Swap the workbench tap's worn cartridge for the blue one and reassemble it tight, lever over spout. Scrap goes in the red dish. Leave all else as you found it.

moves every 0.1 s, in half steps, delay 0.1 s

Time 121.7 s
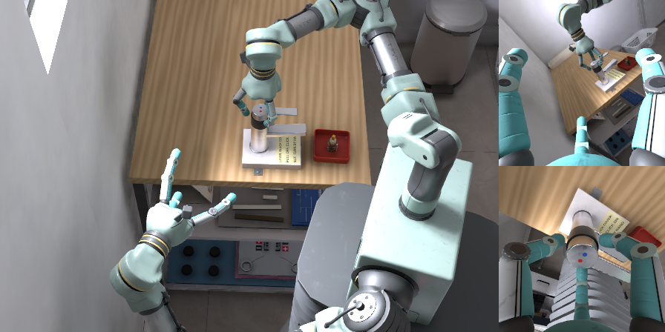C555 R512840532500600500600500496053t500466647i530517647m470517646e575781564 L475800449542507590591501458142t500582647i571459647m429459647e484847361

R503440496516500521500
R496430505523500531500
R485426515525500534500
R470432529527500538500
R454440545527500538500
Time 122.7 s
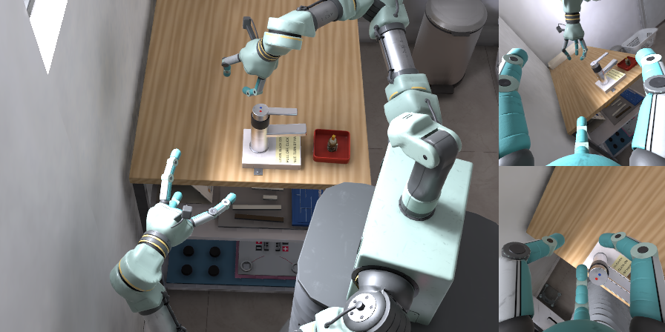C555 R498821545456585530589545503053t500465646i530517647m470517646e583779565 L475800449542507590591501458142t500582647i571459647m429459647e484847361

R492502506
hold
hold
hold
hold
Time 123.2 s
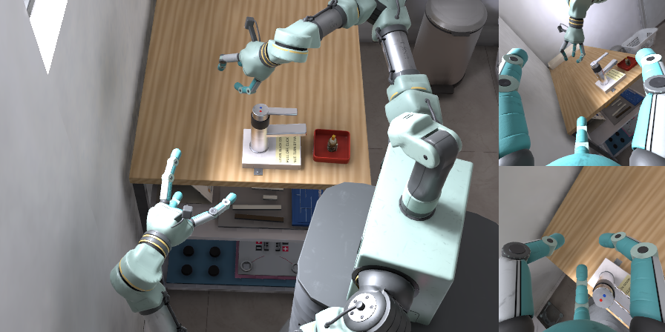C555 R496821547448577537584554507053t500465646i530517647m470517646e584781566 L476800449542507590591501458142t500582647i571459647m429459647e484847361

hold
hold
hold
hold
hold
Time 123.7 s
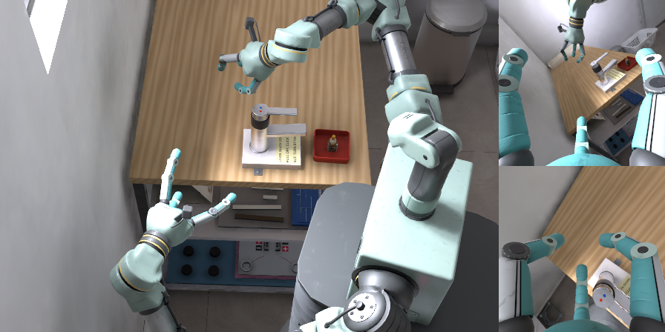C555 R496821547448577537584554507053t500465646i530517647m470517646e584781566 L476800449542507590591501458142t500582647i571459647m429459647e484847361

hold
hold
hold
hold
hold
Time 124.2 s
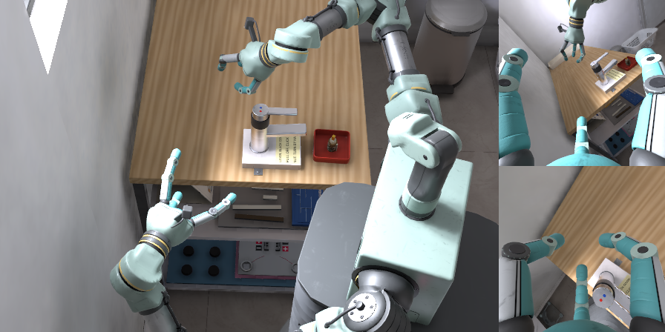C555 R496821547448577537584554507053t500465646i530517647m470517646e584781566 L476800449542507590591501458142t500582647i571459647m429459647e484847361

done
